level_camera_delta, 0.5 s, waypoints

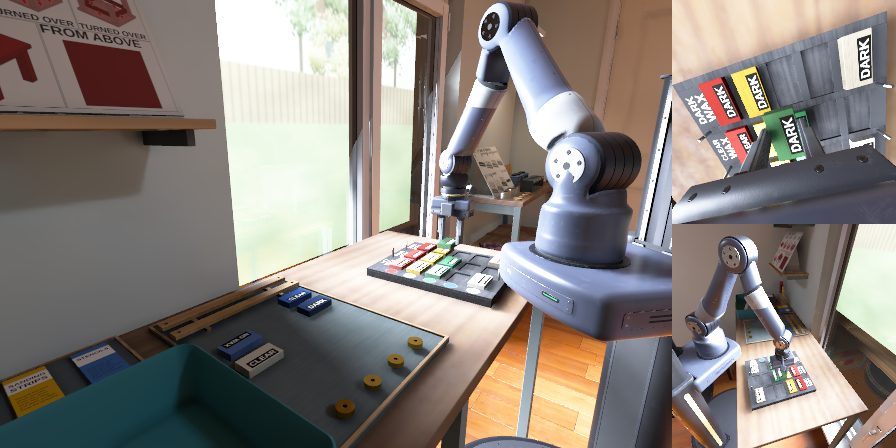R 330 307 1022, -1 100 -1, 79 0 -61, 39. Base. Camera 395, 0 24 97, 100 1 0

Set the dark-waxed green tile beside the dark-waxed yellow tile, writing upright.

R551529537501500499491 B500500500
